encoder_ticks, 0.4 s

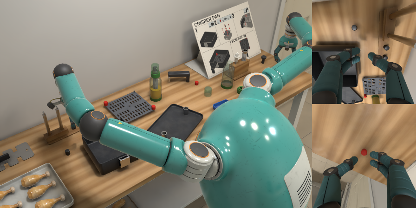R joints 118 139 -108 65 105 -88 -68, 145 -780 61, 2 1 -100, 95 30 2, 28, tips 0 -23 146, 12 22 147, -12 22 147. L joints 126 58 -93 61 -70 93 5, 630 245 120, 0 0 -100, 91 -42 -1, 18, tips 0 18 146, 12 -17 146, -12 -17 146. Torso joints 405. Base. Camera -287 895 1068, 47 -62 -63, -80 -60 -2
3387,3624,824,2792,3238,1042,1274,28,0,-23,146,12,22,147,-12,22,147,3481,2703,995,2744,1248,3102,2100,18,0,18,146,12,-17,146,-12,-17,146,405,0,0,2048

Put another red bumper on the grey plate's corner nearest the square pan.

3398,3626,792,2803,3241,1068,1283,28,0,-23,146,12,22,147,-12,22,147,3482,2702,995,2743,1248,3102,2100,18,0,18,146,12,-16,146,-12,-17,146,405,0,0,2048
